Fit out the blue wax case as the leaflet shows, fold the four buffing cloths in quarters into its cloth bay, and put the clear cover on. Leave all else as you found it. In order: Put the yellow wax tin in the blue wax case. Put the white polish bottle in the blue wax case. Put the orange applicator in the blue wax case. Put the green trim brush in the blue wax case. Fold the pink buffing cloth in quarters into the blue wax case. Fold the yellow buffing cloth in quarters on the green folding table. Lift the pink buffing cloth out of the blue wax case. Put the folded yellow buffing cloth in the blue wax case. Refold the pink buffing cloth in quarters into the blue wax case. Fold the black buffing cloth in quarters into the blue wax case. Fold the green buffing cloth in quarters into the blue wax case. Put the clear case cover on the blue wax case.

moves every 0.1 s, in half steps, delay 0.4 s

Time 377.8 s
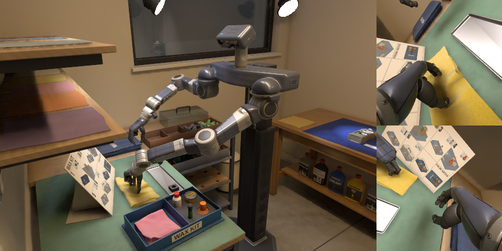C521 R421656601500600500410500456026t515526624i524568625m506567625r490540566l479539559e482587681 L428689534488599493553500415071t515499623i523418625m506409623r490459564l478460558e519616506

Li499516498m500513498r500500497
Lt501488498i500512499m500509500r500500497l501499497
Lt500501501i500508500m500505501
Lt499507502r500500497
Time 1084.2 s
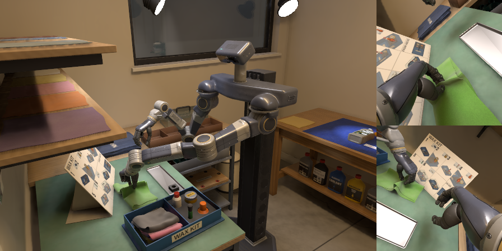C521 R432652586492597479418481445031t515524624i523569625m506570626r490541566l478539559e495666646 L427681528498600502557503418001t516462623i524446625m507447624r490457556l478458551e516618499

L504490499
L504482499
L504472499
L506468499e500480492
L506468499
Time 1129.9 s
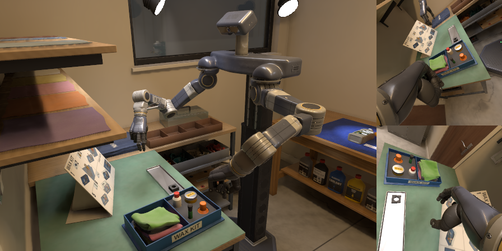C521 R441633548500600505486505401056t515513624i523584626m506583625r490540565l479539559e469619633 L527627427500600501574501433000t521456580i518453624m506456575r490460566l478461559e600575459

R474500589500534502500
R476500589500534500500
R477498587498534500500
R475498587500536502500e535510527
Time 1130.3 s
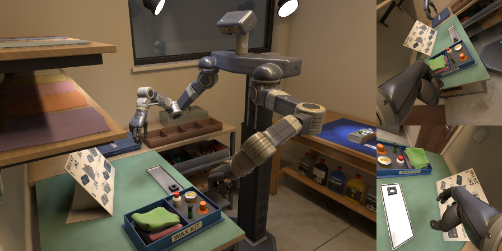C521 R436633564501600503464503407056t515511624i524582626m506583625r490540566l479539560e478624644 L527627427500600500574501433000t521456580i518453624m506456575r490460566l478461559e600575459

R475500587500536502500e533508527
R479500588500534500500
R480500590500534500500
R486498593500536502500
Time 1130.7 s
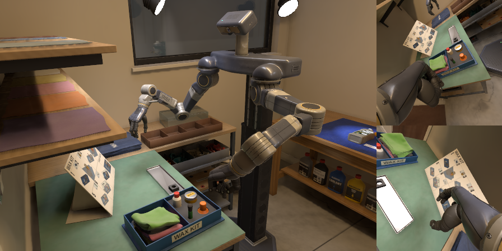C521 R430633583501600501441502419056t515511624i524582626m506583625r490540566l479539560e487628650 L527627427500600500574501433000t521456580i518453624m506456575r490460566l478461559e600574459

R493498597500536502500
R503498598500532500500
R511500598500532500500e540508512
R515500599500532500500
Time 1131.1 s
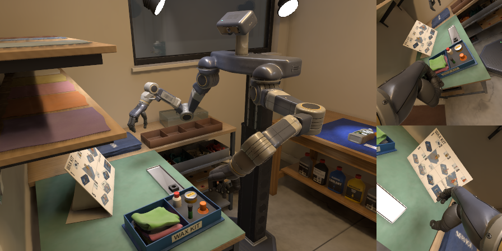C521 R425633602501600501421501438056t515511624i524582626m506583625r490540566l479539560e495630653 L527627427500600500574501433000t521456580i518453624m506456575r490460566l478461559e600575459

R519498600500530500500
R519498602502530500500
R519500600502530500500e521512488
R519500600500530498500e511516476
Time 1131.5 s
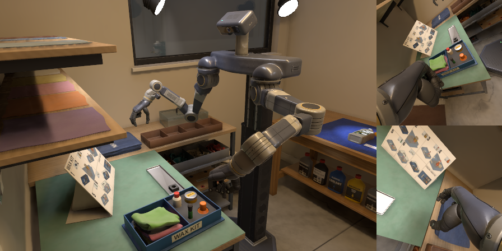C521 R426633623500600500408500460056t515511624i524582626m506583625r490540566l479539560e505633655 L527627427500600500574501433000t521456580i518453624m506456575r490460566l478461559e600575459

R519500600500532498500e504512478
R521500600502532500500e501508484
R521498602502530500500e494506487
R521498600500530500500e493500495
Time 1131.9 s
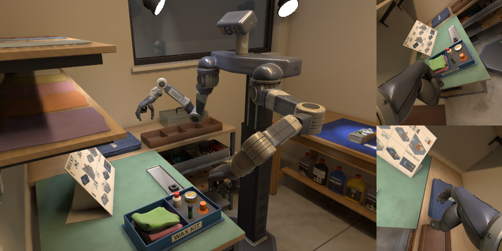C521 R431633648500600500401500485056t515511624i524582626m506583625r490540566l479539560e510636653 L527627427500600500574501433000t521456580i518453624m506456575r490460566l478461559e600575459

R521500600500532500500e490498500
R525500601502532500500e491496504
R529500600502530498500e489494504
R534500598502530500500e491494506
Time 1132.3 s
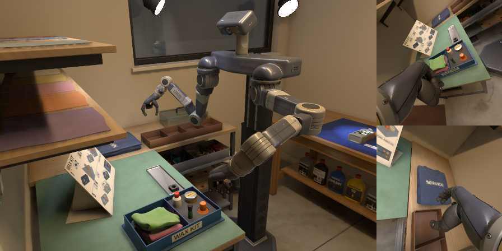C521 R434633667500600500400500506056t515511624i524582626m506583625r490540566l479539560e510637650 L527627427500600500574501433000t521456580i518453624m506456575r490460566l478461559e600575459

R538502595500528500500e487494506
R545502592500526500500e490494508
R546502589502526500500e488492508
R547502591502526500500e484490509
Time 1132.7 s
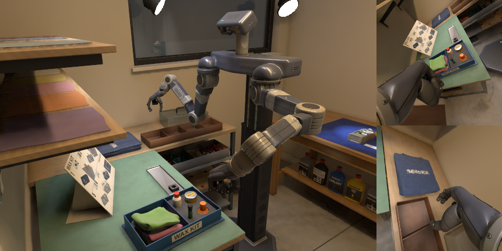C521 R440633688500600500404500529056t515511624i524582626m506583625r490540566l479539560e508636651 L527627427500600500574501433000t521456580i518453624m506456575r490460566l478461559e600575459

R548502589500526500500e479486512
R548502589500526500500e486484520
R548502589502526498500e485482524
R549502591502526498500e485480526
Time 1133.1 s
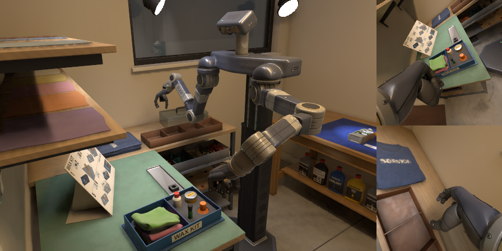C521 R449634708500600500412500548056t515511624i524582626m506583625r490540566l479539560e505634653 L527627427500600500574501433000t521456580i518453624m506456575r490460566l478461559e600575459

R547502591502526500500e480476527
R548502589502526500500e482472529
R548502589502526500500e480468531
R542502576502522500500e484470527
